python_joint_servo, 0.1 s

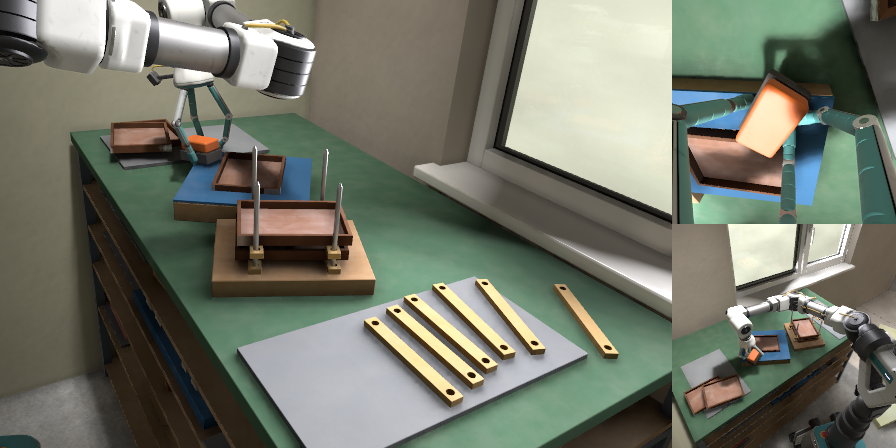R joints 65 67 -56 96 -108 108 -119, 477 -421 858, -13 -18 -98, 79 -61 1, 36, tips 0 -44 198, 8 13 195, -8 12 195. Torso joints 300. Base. Camera -731 -480 1290, 88 -17 -44, -15 -98 8
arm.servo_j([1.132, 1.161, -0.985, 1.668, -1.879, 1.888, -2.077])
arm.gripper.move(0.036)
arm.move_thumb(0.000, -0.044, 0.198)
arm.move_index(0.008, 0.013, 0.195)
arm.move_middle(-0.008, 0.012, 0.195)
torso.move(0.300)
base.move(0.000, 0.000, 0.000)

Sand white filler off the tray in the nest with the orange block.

arm.servo_j([1.156, 1.136, -0.985, 1.598, -1.897, 1.896, -2.129])
arm.gripper.move(0.021)
arm.move_thumb(0.000, -0.006, 0.189)
arm.move_index(-0.007, -0.005, 0.186)
arm.move_middle(0.008, -0.005, 0.185)
base.move(0.000, 0.000, -0.001)
